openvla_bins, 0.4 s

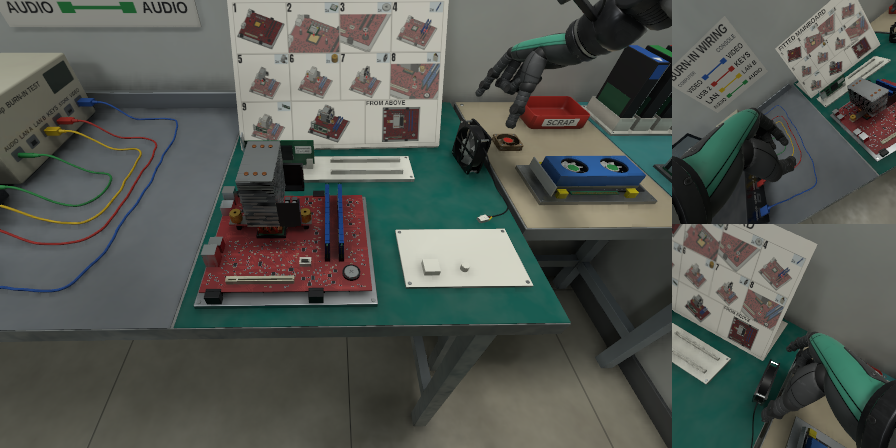R 281 -210 582, -34 69 64, -16 -71 68, 69, tips 15 -10 124, 15 104 124, 6 43 74, -10 41 66, -21 39 59. L -332 -99 265, 8 63 77, -7 78 -62, 10, tips 15 -29 124, 15 -64 125, 6 -44 75, -10 -40 66, -21 -39 60. Base. Camera 400, 1 -69 -72

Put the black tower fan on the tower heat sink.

125 134 135 128 128 128 182 128 128 128 128 128 128 128 128 128 128 128 128 128 128 128 128 128 128 128 128 128 27 128 128 128 128 128 128 128 128 128 128 128 128 128 128 128 128 128 128
